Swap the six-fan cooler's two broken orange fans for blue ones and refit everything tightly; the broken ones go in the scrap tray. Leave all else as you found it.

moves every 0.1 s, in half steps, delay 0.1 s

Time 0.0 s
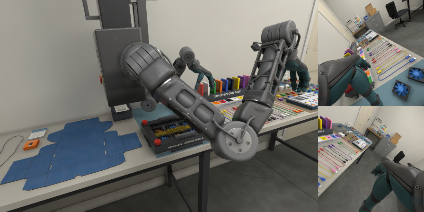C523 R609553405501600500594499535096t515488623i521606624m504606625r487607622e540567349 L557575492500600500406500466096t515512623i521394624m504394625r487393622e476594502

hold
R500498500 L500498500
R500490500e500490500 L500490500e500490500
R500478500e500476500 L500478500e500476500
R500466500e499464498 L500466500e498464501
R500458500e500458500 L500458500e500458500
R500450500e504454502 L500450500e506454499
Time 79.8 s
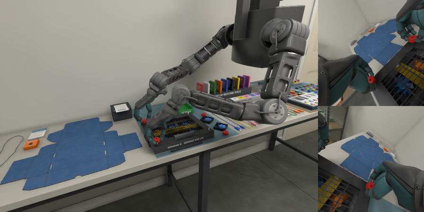C523 R470602459500600500404500472019t515530624i521565625m504565626r488560622e548552540 L487603414500600500599500511020t515469624i521435624m503435625r487439621e599576407

R502502499502498499500e528526477
Re521518481
R500500500500500500500
Rt499511497m501495498
hold
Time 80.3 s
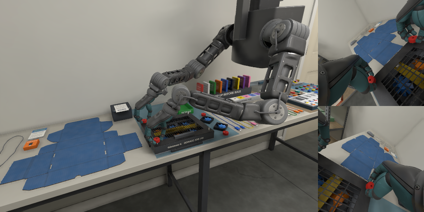C523 R470602459500600500404500472019t515530624i521565625m504566626r488560622e552556537 L487603414500600500599500511020t515470624i521435624m503435625r487439621e599576407

hold
R498476504500498500500e490492510 L500470504
R494458510500494500500e478486526 L503444512500502500500
R486474531500480500500e471488554 L511438540500504500500
R482508549500464500500e476498570 L521454569500506500500
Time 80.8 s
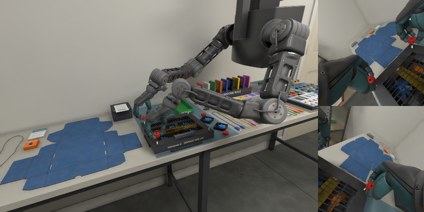C523 R469597462500600500406500465020t514531624i521565625m504566626r488560622e548554543 L488594417500600500600500510020t515469624i521435624m503435625r487439621e597575407

R480536562500456500500 L532480590500508500500
R481554559499458498500 L534502598500510500500
R485564546499466498500 L535512600502510499500
R489566532498476501500 L535514600501510497500
R496556516498488501500t501511497m500494497 L533514601499510498500
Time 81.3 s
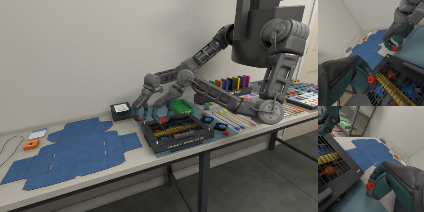C523 R464611475500600500423500436020t514531624i521565625m504566626r488560622e547556554 L497593442500600500600500501020t515469624i521435624m503435625r487439621e600580415

R500540507500496500500 L533514601500510500500
R500520500 L535514600502510499500
R499508498 L535514600502510499500
R500506500 L533512601500512500500
L533512601500512500500e493502516
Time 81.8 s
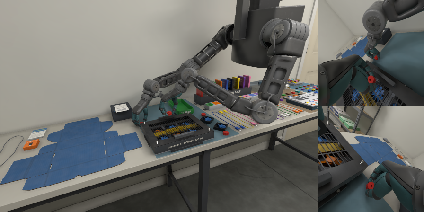C523 R464616476500600500424500435019t514530624i521564625m504565625r488560622e548557553 L506596469500600500600500492020t515469624i521435624m503435625r487439621e602584425

R503506501 L535514600500510500500e486498508
L534518594500508500500e481496504
L530534584502508499500e492500509
L523552563502506499500e498500504
L514562540502504499500e507502500
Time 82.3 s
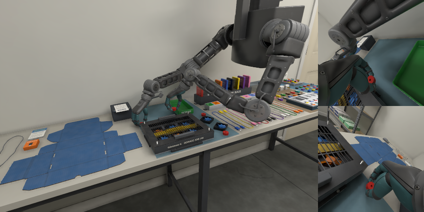C523 R464616476500600500424499435019t514530624i521564625m504565624r488560622e548557553 L514604493500600500599500484020t515469624i521435624m503435625r487439621e600583427

L506564518e513504499
L503558505500502500500
L503546501
L503528501
hold
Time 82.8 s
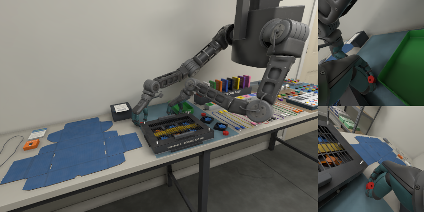C523 R464616476500600500424499435019t514530624i521564625m504565624r488560622e548557553 L515616495500600500599500483020t515470624i521435624m503435625r487439621e602584427

L502506499
Rt502512497m500496499
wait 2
Rt501506498i500497499m500498499 Lt501494499i500502500m501503500
Rt499500500i500499500m501500500 Lt501500500i500501500m500501500
Rt500498500i500502500m500502500r500502500 Lt500502500i500498500m500498500r500498500
Rt500496500i500504500m500504500r500505500 Lt500504500i500495500m500495500r500495500
Rt500490500i500509500m500509500r500512500 L503506501t500509500i500491500m500492500r500488500
Rt500489500i500510500r500512500 Lt500511500i500493501m500491500r500489500
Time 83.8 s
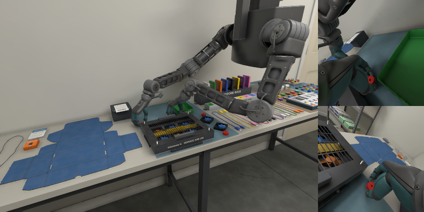C523 R464616476500600500424499435024t515529624i521567625m504568625r488563622e548557553 L514617495500600500599500483024t515471624i521432624m504432625r487436621e602584427

Rt501489500i500510500m500503500 Lt500512501i500497501m500492501
Rt501492500 Lt500510501i500498501m501494501
Ri500505501
Rt500499501i500501501m500499501 Li500497501
R503488501t500506500i500499500 L504490500
